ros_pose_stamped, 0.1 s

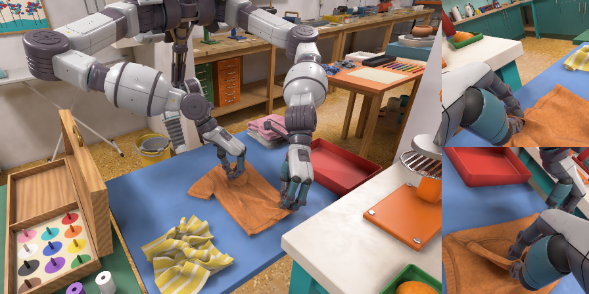R 689 -208 44, -5 -5 -100, 86 51 -7, 0, tips 22 57 150, 35 69 154, 6 67 153. L 900 -160 38, 0 -34 -94, -91 40 -14, 0, tips 22 -53 151, 31 -67 153, 6 -66 153. Base. Camera 1302 -621 585, -73 46 -51, 55 83 -5
right_pose: {position: {x: 0.6894, y: -0.2077, z: 0.0443}, orientation: {x: -0.496, y: -0.868, z: 0.033, w: 0.012}}
right_gripper: {position: 0.0000}
right_thumb: {thumb_x: 0.0216, thumb_y: 0.0574, thumb_z: 0.1498}
right_index: {index_x: 0.0346, index_y: 0.0687, index_z: 0.1542}
right_middle: {middle_x: 0.0058, middle_y: 0.0672, middle_z: 0.1531}
left_pose: {position: {x: 0.9002, y: -0.1603, z: 0.0378}, orientation: {x: 0.528, y: -0.831, z: 0.144, w: 0.094}}
left_gripper: {position: 0.0000}
left_thumb: {thumb_x: 0.0220, thumb_y: -0.0533, thumb_z: 0.1507}
left_index: {index_x: 0.0308, index_y: -0.0675, index_z: 0.1531}
left_middle: {middle_x: 0.0058, middle_y: -0.0656, middle_z: 0.1531}
base: {forward: 0.0000, left: 0.0000, turn_left: 0.000}

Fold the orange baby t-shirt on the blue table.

right_pose: {position: {x: 0.6884, y: -0.2078, z: 0.0423}, orientation: {x: -0.496, y: -0.868, z: 0.033, w: 0.012}}
right_thumb: {thumb_x: 0.0246, thumb_y: 0.0784, thumb_z: 0.1398}
right_index: {index_x: 0.0296, index_y: 0.0497, index_z: 0.1452}
right_middle: {middle_x: 0.0068, middle_y: 0.0592, middle_z: 0.1491}
left_pose: {position: {x: 0.9024, y: -0.1612, z: 0.0388}, orientation: {x: 0.531, y: -0.830, z: 0.146, w: 0.090}}
left_thumb: {thumb_x: 0.0250, thumb_y: -0.0773, thumb_z: 0.1397}
left_index: {index_x: 0.0288, index_y: -0.0505, index_z: 0.1461}
left_middle: {middle_x: 0.0064, middle_y: -0.0571, middle_z: 0.1483}
base: {forward: -0.0001, left: 0.0000, turn_left: 0.000}
